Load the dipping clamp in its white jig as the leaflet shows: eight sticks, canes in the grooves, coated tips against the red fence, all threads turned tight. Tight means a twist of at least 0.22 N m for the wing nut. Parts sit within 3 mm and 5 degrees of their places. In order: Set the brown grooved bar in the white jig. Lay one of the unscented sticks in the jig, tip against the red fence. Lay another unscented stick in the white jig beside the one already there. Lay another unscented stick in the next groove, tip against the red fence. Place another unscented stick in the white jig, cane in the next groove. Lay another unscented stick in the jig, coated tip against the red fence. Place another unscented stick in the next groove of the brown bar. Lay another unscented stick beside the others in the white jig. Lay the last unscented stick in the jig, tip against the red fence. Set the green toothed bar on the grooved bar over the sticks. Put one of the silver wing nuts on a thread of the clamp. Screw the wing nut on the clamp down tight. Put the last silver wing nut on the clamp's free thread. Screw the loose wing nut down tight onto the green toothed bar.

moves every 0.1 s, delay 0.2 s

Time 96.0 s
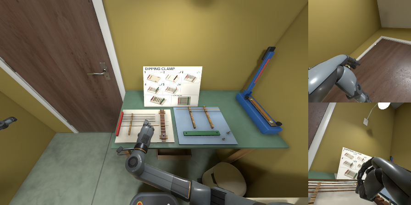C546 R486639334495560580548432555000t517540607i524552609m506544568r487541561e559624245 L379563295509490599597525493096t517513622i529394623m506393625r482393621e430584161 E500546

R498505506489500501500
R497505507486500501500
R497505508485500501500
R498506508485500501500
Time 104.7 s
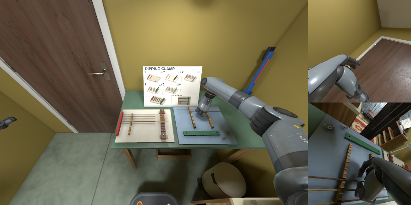C546 R582653373498595532454528416002t517533607i525560609m506544575r487540566e593572292 L379563295509490599597525493096t517513622i529394623m506393625r482393621e430584161 E500546

R494500494
hold
hold
hold
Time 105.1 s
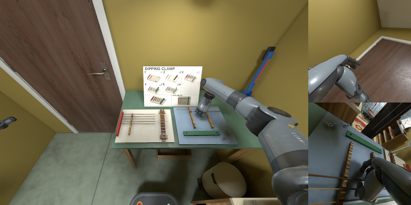C546 R582655374499595532454528416002t517533607i525560609m506544575r487540566e591573293 L379563295509490599597525493096t517513622i529394623m506393625r482393621e430584161 E500546

Rt500505500i499495500
hold
Ri499495500
Rt500503500i499495500
Rt500503500
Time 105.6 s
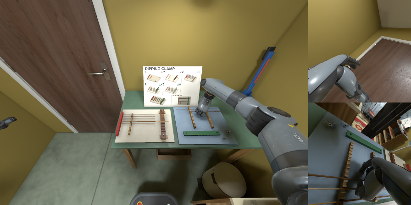C546 R582655374499595532454528416000t517537607i525555609m506544575r487540566e591573293 L379563295509490599597525493096t517513622i529394623m506393625r482393621e430584161 E500546

Rt500503500i500497500
R492494494t501500499i500498499
R492489494t501502498i500496497m500500498r500500498
R493480492501499501500t501502498m500500497r500500497e491491509
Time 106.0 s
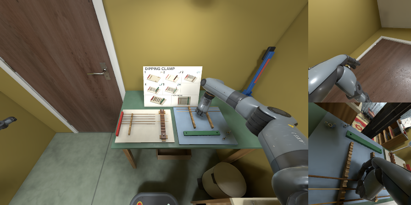C546 R583655374499595532454528416000t517539608i524552610m506544575r487540566e591573293 L379563295509490599597525493096t517513622i529394623m506393625r482393621e430584161 E500546

R494471489500502501500t501504499i500496498m500500497
R488469487499509502500t501504499m500500497r500500497
R474479485497518505500m500500497r500500497
R467488485495525507500m500500497
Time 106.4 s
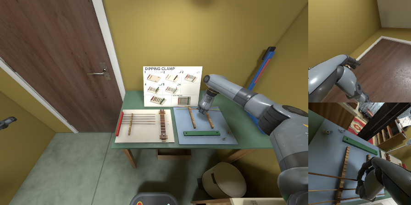C546 R583646372500595532450528418000t517539607i524551609m506544571r487540563e597568290 L379563295509490599597525493096t517513622i529394623m506393625r482393621e429584161 E500546

R467491485495528508500m500500497r500500497
R470493486495529508500
R471494486495528508500m500500497r500501498e499503501
R471494486495528508500
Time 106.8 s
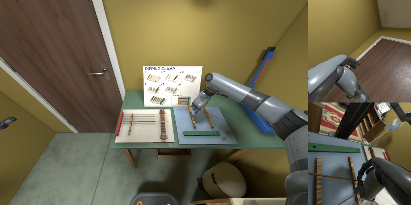C546 R569640366502597525421517441000t517539608i524551609m506544568r487540560e605567284 L379563295509490599597525493096t517513622i529394623m506393625r482393621e430584161 E500546

R470493487495529508500
R470494487495529509500
R471495487496528509500
R471496486497528510500e504502494
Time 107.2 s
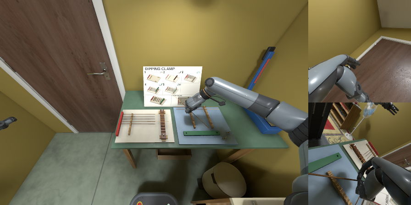C546 R556637360500599516402504478000t517539608i524551609m506544565r487541558e611566278 L379563295509490599597525493096t517513622i529394623m506393625r482393621e429584161 E500546

R471496486498528510500
R471497485500528511500
R472499485501527511500
R474500486501525511500
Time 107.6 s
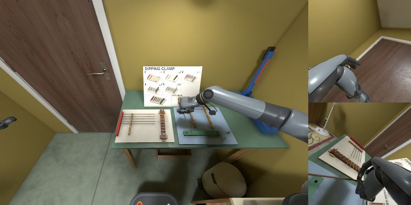C546 R542635355492599513403490520000t517539608i524551609m506544565r487541558e616564271 L379563295509490599597525493096t517513622i529394623m506393625r482393621e429584161 E500546

R475501486502521510500e498525493
R476502486503519509500e493550485
R476503486504520510500e485570476
R476504486505522511500e473580469
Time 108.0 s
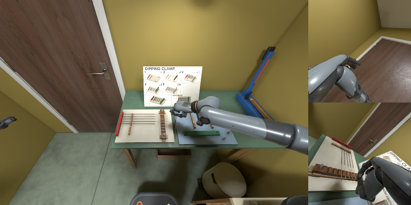C546 R531634349483597518418476551000t517539608i524551609m506544565r487541558e620566264 L379563295509490599597525493096t517513622i529394623m506393625r482393621e430584161 E500546

R474505485506524512500
R472506484507526512500
R471507483509527512500
R473508484510526512500e410557446
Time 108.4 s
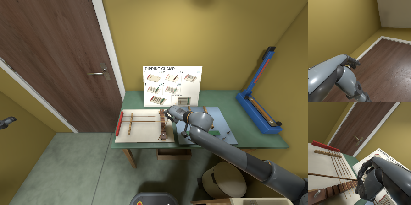C546 R519634344474591531444459572000t517539608i524551609m506544565r487541558e611598247 L379563295509490599597525493096t517513622i529394623m506393625r482393621e429584161 E500546

R474509484509524511500e411535453
R476509485508521509500e420518464 Le505531518
R478508487508519508500e423507470
R479508488507517508500e422497474
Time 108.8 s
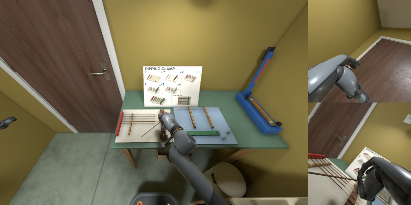C546 R508635339474581552482443580000t517539608i524551609m506544565r487541558e577622219 L379563295509490599597525493096t517513622i529394623m506393625r482393621e430584161 E500546

R480509488506514507500e437492484 Le506531518
R481509489505512506500e469496501
R483508491505512506500e499506517 Le506532518
R483506492506514507500e508510527
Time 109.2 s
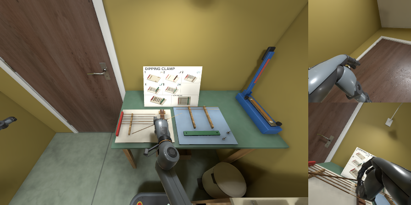C546 R501637336479573565508435576000t517539608i524551609m506544565r487541558e547620202 L379563295509490599597524493096t517513622i529394623m506393625r482393621e430584161 E500546

R479506490507518510500e503511535 Le506532518
R475506488509520511500e493509540 Le506532518
R477505489508517509500e485506537 Le506532518
R483503492505512506500e483503530 Le506532518
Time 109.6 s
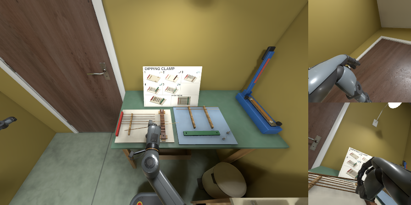C546 R492639332487564576533431564000t517539608i524551609m506544565r487541558e550623208 L379563295509490599597525493096t517513622i529394623m506393625r482393621e429584161 E500546

R492502495502507503500e489502522 Le506532518
Re495502518 Le506532518
Le506533518
Re500502514
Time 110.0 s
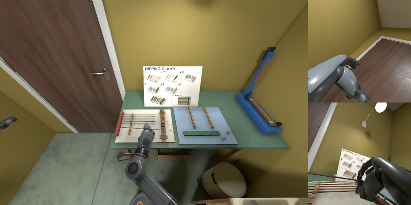C546 R486639329495558581548430553000t517539608i524551609m506544565r487541558e547624218 L379563295509490599597525493096t517513622i529394623m506393625r482393621e430584161 E500546

hold
hold
hold
hold
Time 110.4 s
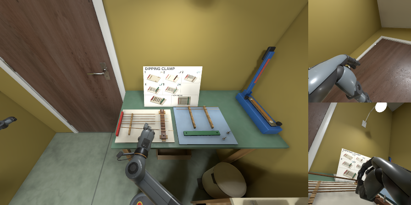C546 R486639330495558581548430553000t517539608i524551609m506544565r487541558e548625220 L379563295509490599597525493096t517513622i529394623m506393625r482393621e430584161 E500546

hold
R500501498
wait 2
R500502501496500500500
R499503504492499500500e493500512
R498504506489498499500e494501516 Le506532518
R498505507487498499500e492500518
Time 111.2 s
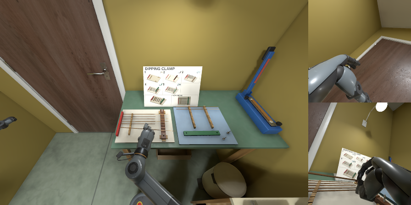C546 R486640330495560580548431555000t517539608i524551609m506544565r487541558e548625219 L379563295509490599597525493096t517513622i529394623m506393625r482393621e429584161 E500546

R497505508485498499500e489500519 Le506532518
R497505508485498499500e488500521 Le506533519
R497505508485499499500e488499523 Le506533519
R497505509485499499500e488498526 Le506532518
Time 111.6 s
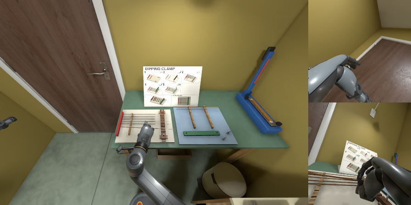C546 R485642333494574567545442568000t517539608i524551609m506544565r487541558e546625223 L379563295509490599597525493096t517513622i529394623m506393625r482393621e429584161 E500546

R497506509485498499500e488498528 Le506532518
R498507509485498499500e490497530 Le506532518
R497510509488499500500e493496532 Le506532518
R496515510491499500500e496496533 Le506532518
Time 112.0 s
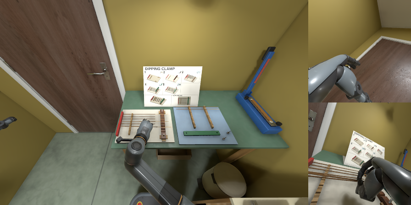C546 R484645337493587548542459581000t517539608i524551609m506544565r487541558e543625230 L379563295509490599597525493096t517513622i529394623m506393625r482393621e429584161 E500546

R497517509e501497532 Le506533518
R499516507e505497530
R498514504500500500500e504496525
R498510501e501496520 Le506532518
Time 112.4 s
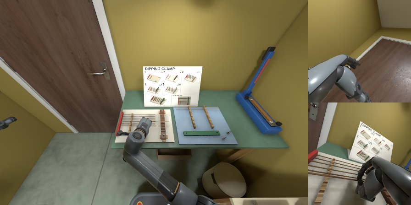C546 R482651341493593536541470586000t517539608i524551609m506544565r487541558e543624239 L379563295509490599597524493096t517513622i529394623m506393625r482393621e430584161 E500546

R498506499e500496517
Re500496516 Le506532518
Le506533518
R500501499e501497515
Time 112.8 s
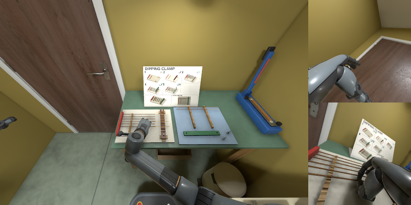C546 R481655342493593536541470586000t517539608i524551609m506544565r487541558e546623245 L379563295509490599597525493096t517513622i529394623m506393625r482393621e429584161 E500546

Re500496515 Le506533519
hold
hold
R500501498t500502499i500498499r500501500
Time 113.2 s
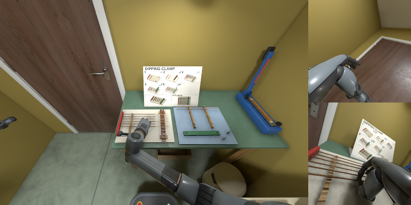C546 R481655342493593536541470586000t517539608i524551609m506544565r487541558e547623247 L379563295509490599597525493096t517513622i529394623m506393625r482393621e429584161 E500546

Rt500501500i500499500r500501500
Rt500499500i500501500r500499500e500496514
Rt500498500r500499500 Le506532518
Rt500497500i500502500 Le506533518
Rt500497500i500503500
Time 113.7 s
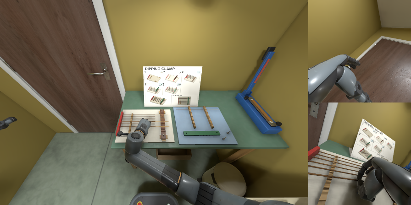C546 R481656342493593536541470586000t517539608i524551609m506544565r487541558e548623248 L379563295509490599597525493096t517513622i529394623m506393625r482393621e429584161 E500546

Rt500494500i501508500m500500502r500500501
Rt501496500i501508500m500500505r500499504
Ri500505500m500500506r500499506
Rm500500506r500500506
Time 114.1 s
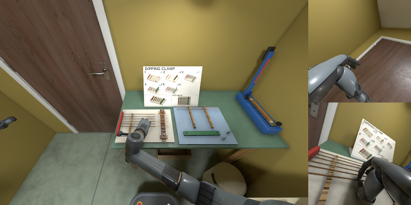C546 R481656342493593536541470586000t517534608i525557609m506544566r487541559e548623248 L379563295509490599597525493096t517513622i529394623m506393625r482393621e429584161 E500546

Rm500500505r500500504
R500499499e498496512
R501498498r500500501e500496514 Le506532518
R501497497t500501500e500497512 Le506532518
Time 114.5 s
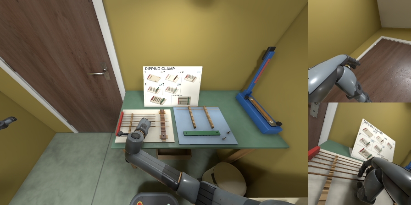C546 R481656342493593535541470586003t518532608i525560609m506544574r487540566e548623248 L379563295509490599597525493096t517513622i529394623m506393625r482393621e429584161 E500546

R501494496 Le506533518
R501486494
R504478494501500500500
R516475499505501500500e512497512
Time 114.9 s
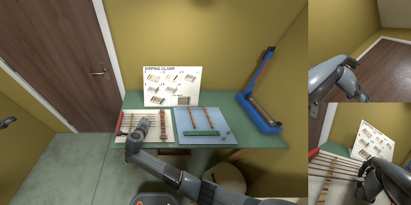C546 R481653341493593536541470586002t518533608i525560609m506544575r487540566e550623250 L379563295509490599597525493096t517513622i529394623m506393625r482393621e429584161 E500546

R530477506509502499500e527495518 Le506532518
R541484512512503499500e533495513 Le507532518
R548491515513504499500e532496504
R551496516511503499500e530497497
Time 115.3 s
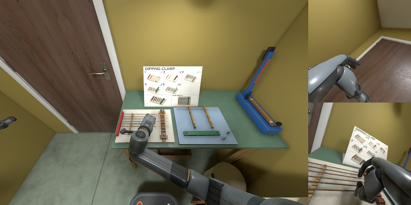C546 R490643343494590544542462582002t518533608i525560609m506544575r487540566e557623251 L379563295509490599597525493096t517513622i529394623m506393625r482393621e429584161 E500546

R551497516508502499500e529496498
R551499515504502500500e528493501
R552500516e527491503
R551501517500501500500e525490505
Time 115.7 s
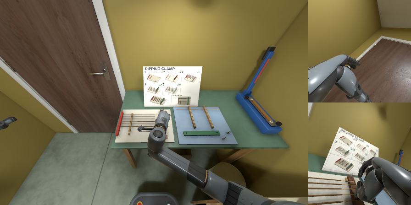C546 R511640351497583556545451575002t518533608i525560609m506544575r487540566e572622248 L379563295509490599597525493096t517513622i529394623m506393625r482393621e430584161 E500546

R552501517499501499500e524489506
R551500516e522488507
R552500516499501499500e521488508 Le506533518
R551501517499501500500e519488509
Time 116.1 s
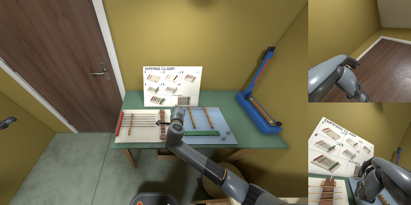C546 R534640359498583556546452574002t518533608i525560609m506544575r487540566e585618246 L379563295509490599597525493096t517513622i529394623m506393625r482393621e429584161 E500546

R552501517498501500500e517487510
R551504517496501500500e515486513 Le507532518
R550507517495500500500e513486516
R546512517493500499500e509487521
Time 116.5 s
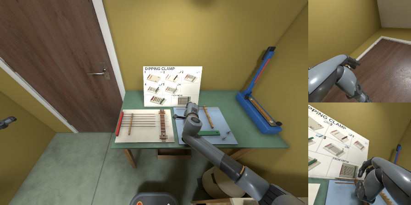C546 R556641367499585553547454575002t518533608i525560609m506544575r487540566e596612245 L379563295509490599597525493096t517513622i529394623m506393625r482393621e429584161 E500546

R541516517492501499500e504489525
R526519513494501500500
R513520509497500500500
R504514504
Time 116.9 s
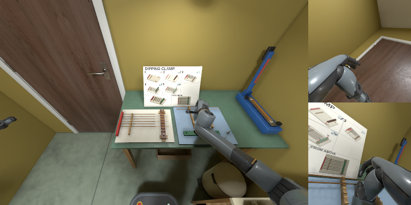C546 R574647375499590544547461580002t518533608i525560609m506544575r487540566e603606248 L379563295509490599597525493096t517513622i529394623m506393625r482393621e429584161 E500546

hold
R499501498
hold
hold
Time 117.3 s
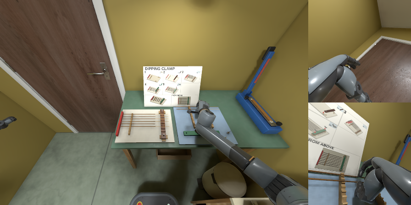C546 R576651377499591543547463580002t518533608i525560609m506544575r487540566e602606250 L379563295509490599597525493096t517513622i529394623m506393625r482393621e430584161 E500546

hold
R500505500499500501500
R499508501
R499509502
R500508502
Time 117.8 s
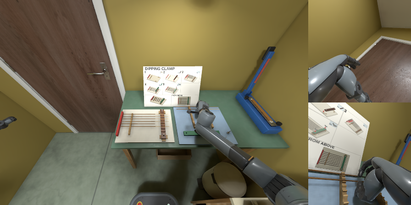C546 R576653378499591542547464581002t518533608i525560609m506544575r487540566e601606251 L379563295509490599597525493096t517513622i529394623m506393625r482393621e430584161 E500546

R500505501
R500503499
hold
hold
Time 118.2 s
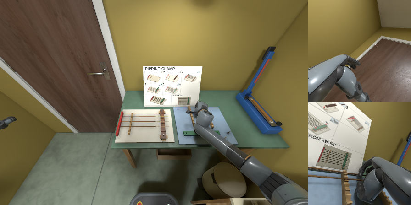C546 R576655379499591542547464581002t518533608i525560609m506544575r487540566e599607252 L379563295509490599597525493096t517513622i529394623m506393625r482393621e430584161 E500546

hold
Rt500504500i500495500
hold
Rt500504500i500495500
Rt500503500i500495500
Rt500503500i500495500
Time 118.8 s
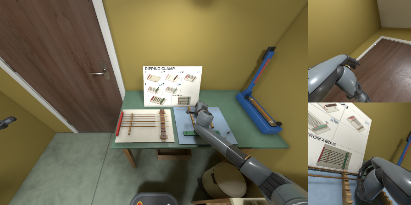C546 R576655379498591542547464581000t518536608i525556609m506544575r487540566e599607252 L379563295509490599597525493096t517513622i529394623m506393625r482393621e430584161 E500546

Rt500503500i500499500
Rt500501499i500498499
Rt501502498i500497497m500500497r500500497
R500498498
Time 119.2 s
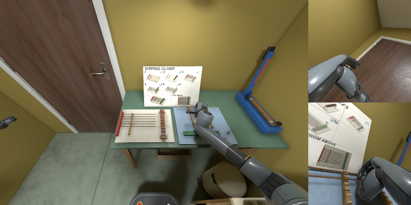C546 R576655379499591542547464581000t517538608i524553610m506544575r487540566e599607252 L379563295509490599597525493096t517513622i529394623m506393625r482393621e430584161 E500546

R500493498t501503498i500496498m500500497r500500497
R499484496t500503499m500500497r500500497
R498475492t500502500i500498500m500500497r500500497e503492510
R489475486502500500500t500501500m500500497r500501498e502496506 Le505530518
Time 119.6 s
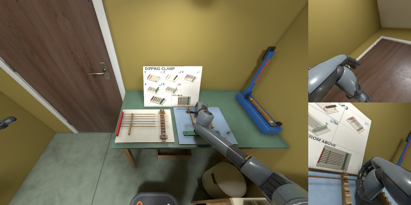C546 R576654379499591542547464581000t518539607i524552608m506544572r487540563e600607252 L379563295509490599597525493096t517513622i529394623m506393625r482393621e430584161 E500546

R474483479505500500500e493505500 Le506532518
R462491474506500500500i500498499e486513497 Le507534519
R457496473507500500500t501502499e481516497
R455499473508500500500i500497498e479517498
